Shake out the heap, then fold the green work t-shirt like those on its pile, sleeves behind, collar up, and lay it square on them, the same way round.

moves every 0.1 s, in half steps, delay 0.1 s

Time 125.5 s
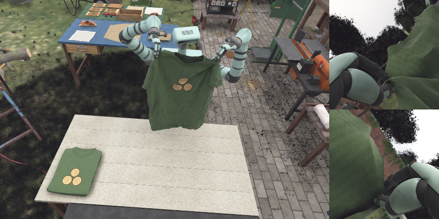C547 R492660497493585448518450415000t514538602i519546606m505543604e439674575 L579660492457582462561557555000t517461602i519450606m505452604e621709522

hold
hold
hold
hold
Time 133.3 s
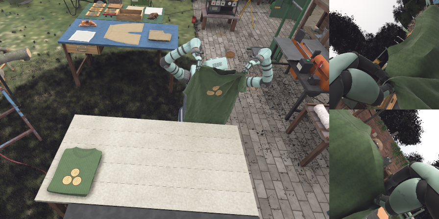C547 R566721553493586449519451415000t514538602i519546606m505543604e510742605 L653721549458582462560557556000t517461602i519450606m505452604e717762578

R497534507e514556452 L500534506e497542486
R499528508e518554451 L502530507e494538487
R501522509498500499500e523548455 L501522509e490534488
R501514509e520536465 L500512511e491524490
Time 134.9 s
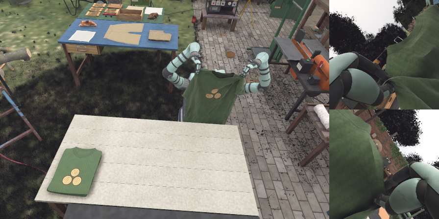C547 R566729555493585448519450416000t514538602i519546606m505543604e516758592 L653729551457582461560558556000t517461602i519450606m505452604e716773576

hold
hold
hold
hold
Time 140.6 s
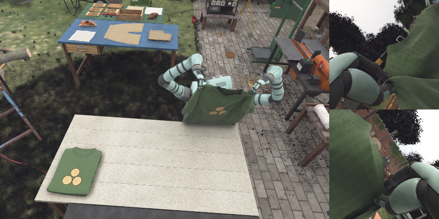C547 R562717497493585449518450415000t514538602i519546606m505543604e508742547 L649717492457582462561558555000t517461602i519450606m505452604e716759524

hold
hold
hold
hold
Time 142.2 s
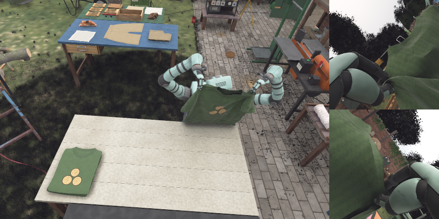C547 R562717497493585449518450415000t514538602i519546606m505543604e508742547 L649717492457582462561558555000t517461602i519450606m505452604e716759524

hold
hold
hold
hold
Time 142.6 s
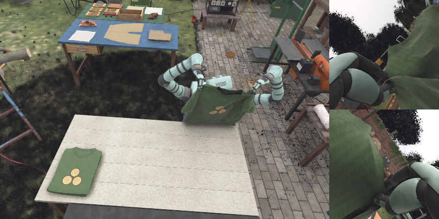C547 R562717497493585449518450415000t514538602i519546606m505543604e508742547 L649717492457582462561558555000t517461602i519450606m505452604e716759524

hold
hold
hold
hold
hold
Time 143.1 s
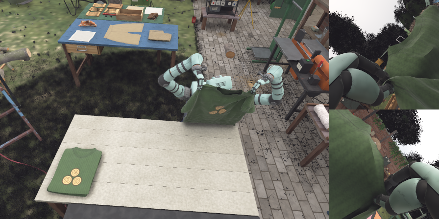C547 R562717497493585449518450415000t514538602i519546606m505543604e508742547 L649717492457582462561558555000t517461602i519450606m505452604e716759524

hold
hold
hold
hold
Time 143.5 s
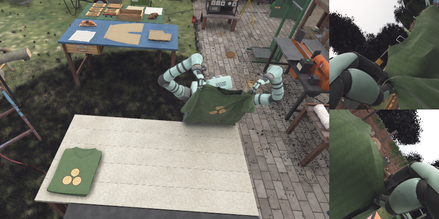C547 R562717497493585449518450415000t514538602i519546606m505543604e508742547 L649717492457582462561558555000t517461602i519450606m505452604e716759524

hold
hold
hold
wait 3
R498504495 L498502495
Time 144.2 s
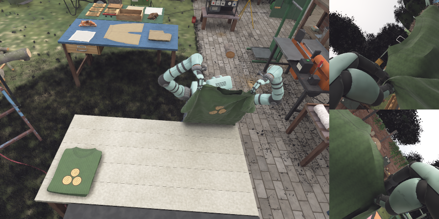C547 R562717497493585449518450415000t514538602i519546606m505543604e508742547 L649717492457582462561558555000t517461602i519450606m505452604e716759524

R497510486e497514480 L497508484
R496514477e497520469 L496514477
R497516473e498522467 L495516473
R495520473498500499500e496524466 L496518471500498500500
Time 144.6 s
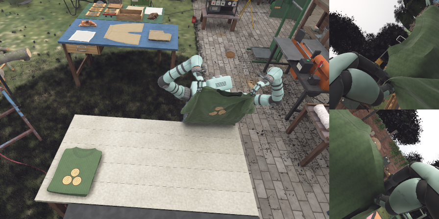C547 R562719493493585448518450415000t514538602i519546606m505543604e507744543 L649719489457582462561558555000t517461602i519450606m505452604e716761523

R494522470e492526469 L495522468
R494524466 L494526466
R495528462 L493528461
R494532459498500499500 L495530456500498500500
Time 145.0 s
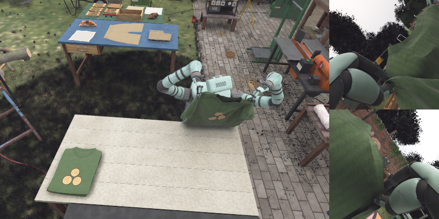C547 R561725486493585448518450415000t514538602i519546606m505543604e506749538 L648725481457582461560558555000t517461602i519450606m505452604e717765521

R493534457 L494534453
R494538455 L492536452500498500500
R492540454498502499500 L492538452
R492542452 L493542450498498499500
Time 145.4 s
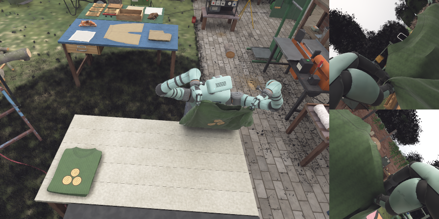C547 R560733475493585447518449416000t514538602i519546606m505543604e503755533 L646733470458582461560557556000t517461602i519450606m505452604e717770517

R495544451 L496544449
R496546449498500499500 L496546449500498500500
R494548448 L495548447
R494550448 L495550447500498500500
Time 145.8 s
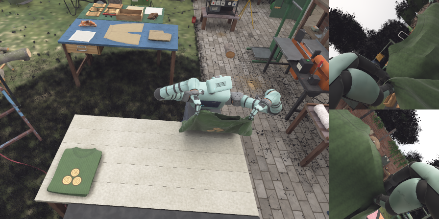C547 R558744464493584446517448416000t514538602i519546606m505543604e501762529 L645744458458582460559558556000t517461602i519450606m505452604e717777514

R496552449498500499500 L495552447501496498500
R498554448 L495556447501496498500
R496556449 L496556449501496498500
R496558449502500501500 L496558449503494497500
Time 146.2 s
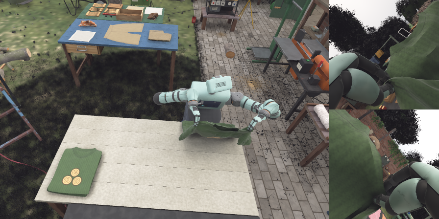C547 R557755453493584446516447417000t514538602i519546606m505543604e500769525 L644754447459582460559557558000t517461602i519450606m505452604e715784510

R496560449 L496560449
R497562452 L495562451501496498500
R497564452 L497562452501494496500
R497564452500500500500 L496562454503494497500
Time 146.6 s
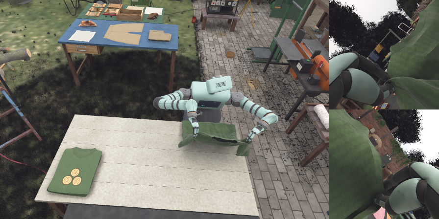C547 R556770439493584447516448416000t514538602i519546606m505543604e500776521 L643770433462584461558555561000t517461602i519450606m505452604e713791506

R496562454502500501500 L496564454503496499500
R495562456 L496564454501496498500
R498562454 L496560454501496496500
R496560454500500500500 L495558456501496496500
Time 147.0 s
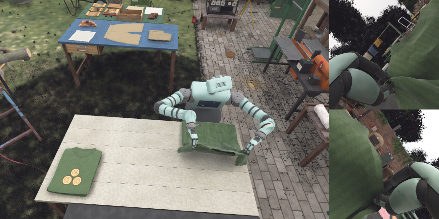C547 R556785428493585448517449415000t514538602i519546606m505543604e501784517 L642785422465585461557552564000t517461602i519450606m505452604e710799503

R497560456e516528480 L497558456501494498500
R497556458502500501500e519526479 L497558458503494499500
R497552458e521530478 L496554460503496497500
R498552459502500501500 L496552460503496497500
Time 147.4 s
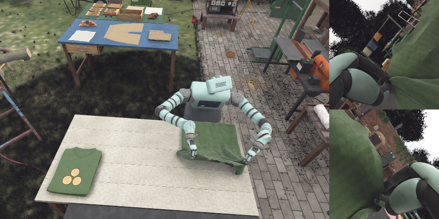C547 R555799418492586449517450415000t514538602i519546606m505543604e504791513 L642799412468587462555550566000t517461602i519450606m505452604e704805499

R498548461504502501500 L496548460503496497500
R496546464504502501500 L497546463503496497500
R498544465504500501500 L498542465501496496500
R498542467504500500500 L497540469501496496500
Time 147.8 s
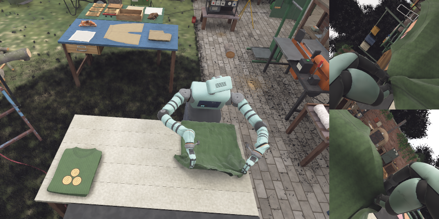C547 R554810409491587451516453413000t514538602i519546606m505543604e509796508 L641810403470588464555547569000t517461602i519450606m505452604e697808496

R499538470 L496538471503496499500
R497534473502502501500 L497534473503496499500
R498532476 L498532476501496496500
R500528478502500501500 L500528478501496496500
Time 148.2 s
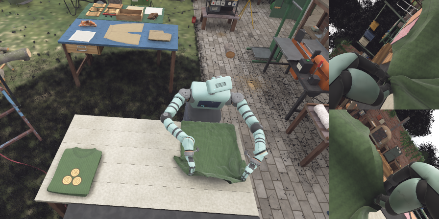C547 R554821401491588454516456412000t514538602i519546606m505543604e515800505 L640821395472590465554544572000t517461602i519450606m505452604e689810493

R499524480502500501500 L498524482
R499520485502500501500 L497518486501498498500
R500516489 L497516490
R500506496 L499506497500498500500
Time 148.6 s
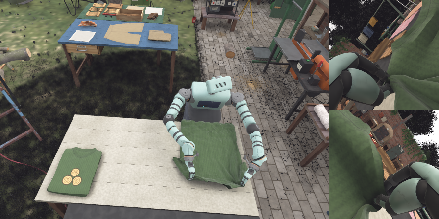C547 R554827396491589456516457411000t514538602i519546606m505543604e520803502 L640827389475591466554542573000t517461602i519450606m505452604e681809491

hold
R500496504
hold
hold
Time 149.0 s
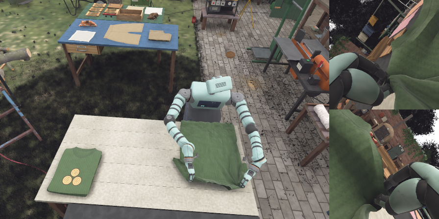C547 R553829395491589456516457411000t514538602i519546606m505543604e521804502 L640828388475591466553542573000t517461602i519450606m505452604e679808491

hold
R499496502
R501498498
R501498498
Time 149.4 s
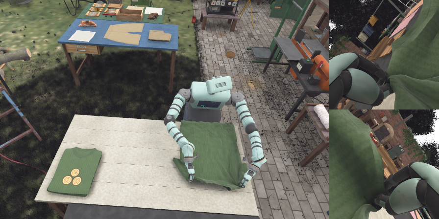C547 R553829394491589456516457411000t514538602i519546606m505543604e521804502 L640829388475591466553542573000t517461602i519450606m505452604e679809491

R500498500
hold
hold
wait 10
R500502500498502499500 L500502504498494499500
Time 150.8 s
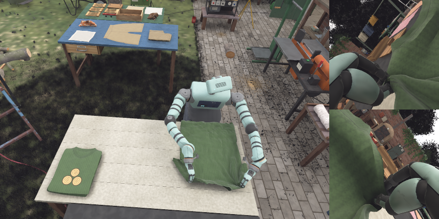C547 R553829394491589456516457411000t514538602i519546606m505543604e522804501 L640828388475591466553542573000t517461602i519450606m505452604e679809491

R499506497 L500508500496490500500
R500512496496502499500 L501514498495486502500
R498516493493504497500 L500514496494482504500
R499516491491504496500 L498518493492480503500
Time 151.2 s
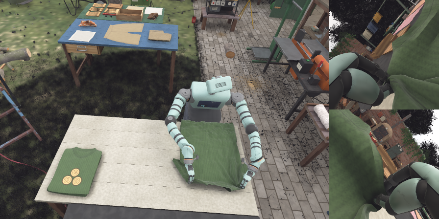C547 R553831392491588454515456411000t514538602i519546606m505543604e523805501 L640831387477590462548544576000t517461602i519450606m505452604e680811491

R499518491493504497500 L499520491492478503500
R499518491493504497500 L498518493492478503500
R499516491493504497500 L498518495493480502500
R500512496494504498500 L498514495493484502500
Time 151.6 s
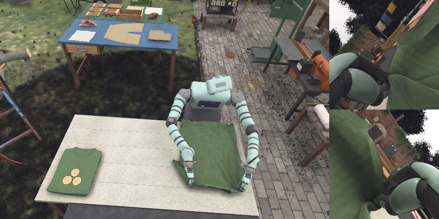C547 R553836389491586449511450414000t514538602i519546606m505543604e525809501 L640836384481587454534550580000t517461602i519450606m505452604e681815492

R499508497494502498500 L499508497495490502500
R500504500 L499502504497494501500
hold
hold
